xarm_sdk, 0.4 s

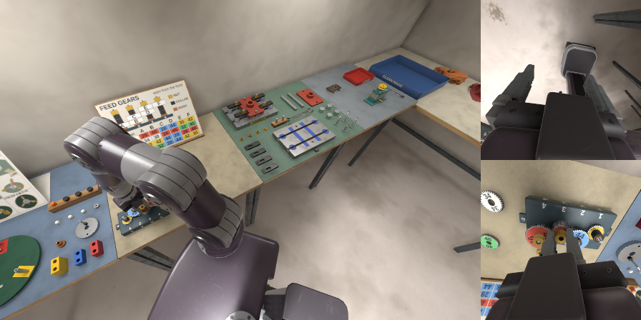R 434 -228 88, 0 0 -100, 37 93 0, 22. L 357 284 237, 0 0 -100, 0 -100 0, 94. Base. Head -72 54. Camera -35 -69 826, 18 -55 -81, -95 -30 0
right.set_servo_cartesian([433.6, -228.0, 88.1, -180.0, -0.1, 158.2])
right.set_gripper_position(196)
left.set_servo_cartesian([356.7, 283.7, 236.6, 180.0, 0.1, 0.0])
left.set_gripper_position(850)
base.move(0.0, 0.0, 0.0)
head.move(-72.3, 54.4)

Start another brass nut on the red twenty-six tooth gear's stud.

right.set_servo_cartesian([433.6, -228.3, 84.8, -180.0, 0.0, 151.0])
right.set_gripper_position(0)
left.set_servo_cartesian([356.5, 283.6, 236.7, 180.0, 0.1, 0.0])
base.move(0.0, -0.2, 0.0)
